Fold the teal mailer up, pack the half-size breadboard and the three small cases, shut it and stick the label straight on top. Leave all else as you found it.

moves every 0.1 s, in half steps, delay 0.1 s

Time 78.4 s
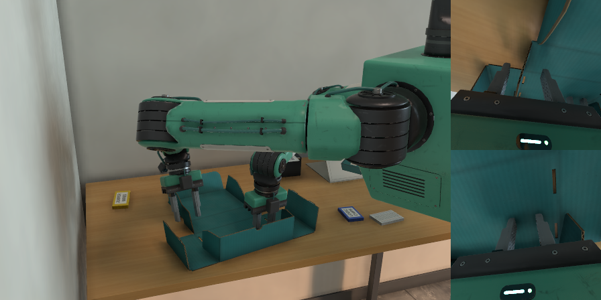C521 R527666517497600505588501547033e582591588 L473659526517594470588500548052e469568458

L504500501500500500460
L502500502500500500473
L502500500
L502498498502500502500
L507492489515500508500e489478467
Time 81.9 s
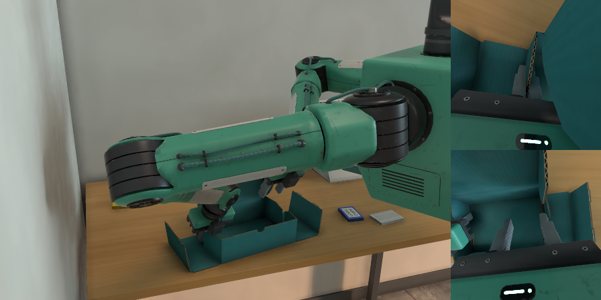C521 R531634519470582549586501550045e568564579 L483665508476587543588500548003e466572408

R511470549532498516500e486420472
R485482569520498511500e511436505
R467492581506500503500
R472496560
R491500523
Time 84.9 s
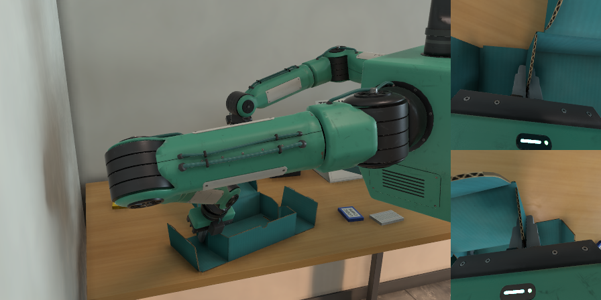C521 R513640561504600493585500553003e594562603 L484665508477587543588500548003e466573408

R503562504476504485500
R504524499498504498500e493512495
R503482495522504513500
R507456489535502521500
R510448485533502520500
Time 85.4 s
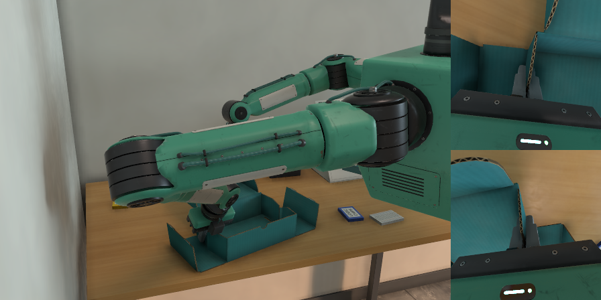C521 R513645562506599489585501552002e593568602 L484665508477587543588499548003e466572408

R511448480531502518500
R515450476528500516500e495442495
R518452471528500516500
R520460469526498515538
R513474480515498508500
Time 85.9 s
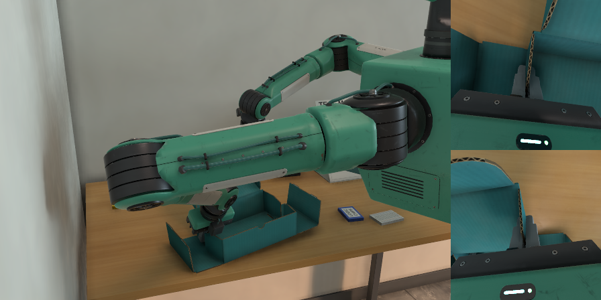C521 R516634557488597519586501551003e593552602 L484665508480587545588496548004e467573406

R507490491
hold
R505502493
R525496462498500500500
R547490431496500503505
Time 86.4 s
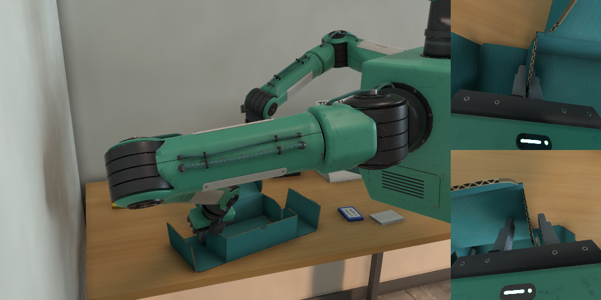C521 R518631554486596523586500551040e592549601 L484665508477587543588500547003e466573407

R566492422495500505500e498496498
R578502437494500503500e507498505
R592514463494500503500e529508522
R599526486494500503500e549520536
R601534500492500503500e560524538
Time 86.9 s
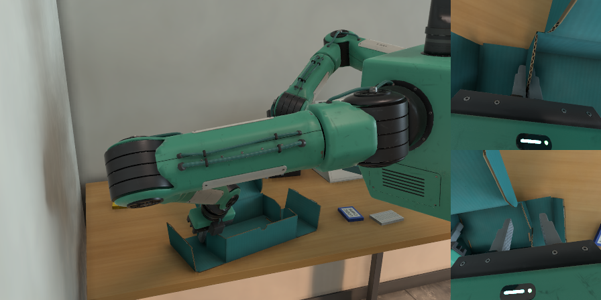C521 R537632539483597519586505551045e594549602 L484665508477587543588500547003e466572408

R593544503492498503500
R559566506494498503500
R525590509494500503500
R500602512e504570501
R490596514e493560493
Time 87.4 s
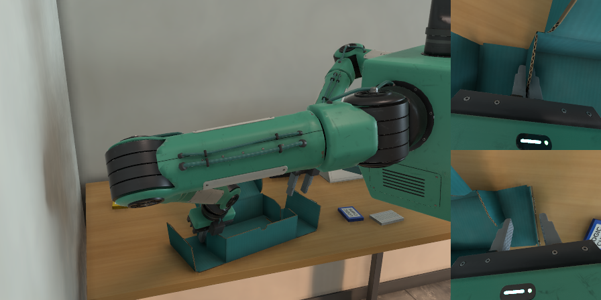C521 R553649541480597513585511551045e605560610 L484665508477587543588500548003e466572408

R489560508e494532497
R496522503
hold
hold
hold
hold
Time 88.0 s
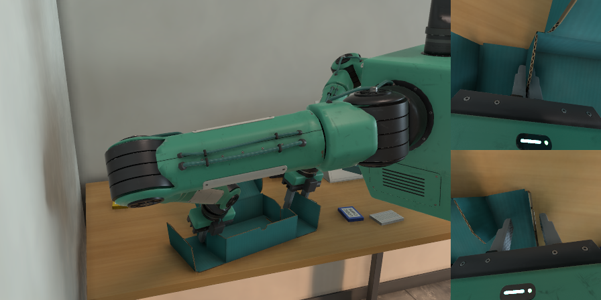C521 R551660542480597513585511551045e604568609 L484665508477587543588500547003e466572408

hold
R502498500
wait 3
R511498507497498506460
R522498513493498511460
R520500511495500509467
R508498503498500502500
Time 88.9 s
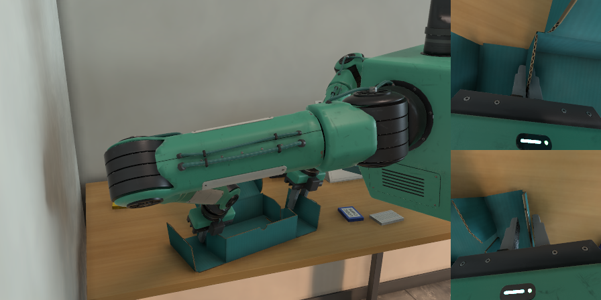C521 R553659543476596511584515552012e609569611 L484665508477587543588500547003e466572408

R495482497507500489500
R487464492513500478500
R480454489518498471500
R476452485518498471500e413450453 Le499504508
R471454482516498472500e416454447
